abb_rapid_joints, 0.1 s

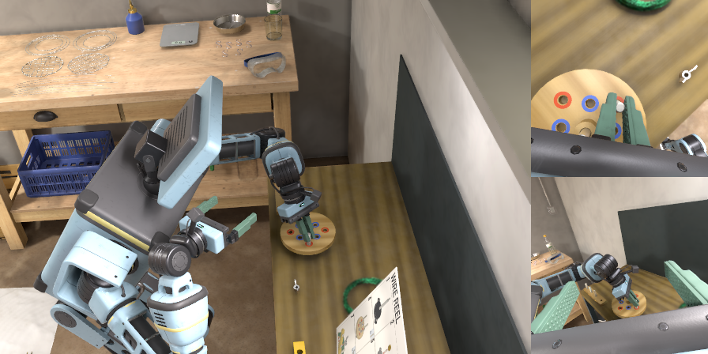R joints 95 30 -5 139 -94 76 20, 386 -100 389, 39 92 -7, 92 -38 4, 110. L joints 102 46 -59 123 -110 89 33, 512 153 80, 36 -25 -90, -59 -81 -1, 10. Torso joints 304. Camera 802 -1116 1375, -24 74 -63, 96 26 -6
T_ROB_R: MoveAbsJ [94.7,29.7,-5.4,138.8,-94.5,75.9,20.2], vmax, fine, tool0;
T_ROB_R: g_MoveTo 110.0;
T_ROB_L: MoveAbsJ [102.1,45.5,-58.9,122.6,-110.2,89.3,33.3], vmax, fine, tool0;
T_ROB_L: g_MoveTo 9.7;
Set_torso [303.9];

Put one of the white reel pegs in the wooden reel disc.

T_ROB_R: MoveAbsJ [94.7,29.7,-5.4,138.7,-94.5,75.9,20.1], vmax, fine, tool0;
T_ROB_L: MoveAbsJ [101.9,45.4,-59.2,122.6,-110.6,89.1,33.4], vmax, fine, tool0;
T_ROB_L: g_MoveTo 33.7;
